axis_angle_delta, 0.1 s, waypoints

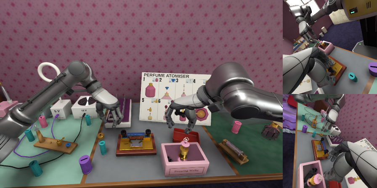R 510 -161 979, -1 0 -100, 69 73 -1, 43, tips 14 21 134, 25 80 136, 6 80 135, -11 43 71. L 591 111 946, 0 0 -100, 39 92 0, 33, tips 15 -26 134, 25 -76 135, 7 -75 135, -11 -43 72. Base. Camera 147 -5 1300, 89 -4 -44, -5 -100 0

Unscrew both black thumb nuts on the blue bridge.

right position: 4.2 5.0 -2.8; rotation: 0.00 -0.01 -1.00 39.5; gripper: 4.3; thumb: 0.0 0.0 0.0; index: 0.0 0.0 0.0; middle: 0.0 -0.1 0.0; ring: 0.0 0.0 0.0
left position: 0.5 -4.3 -1.0; rotation: 0.00 0.00 -1.00 37.5; gripper: 3.3; thumb: 0.0 0.0 0.0; index: 0.0 0.0 0.0; middle: 0.0 0.0 0.0; ring: 0.1 0.0 0.0
base: 0.0 0.0 0.0
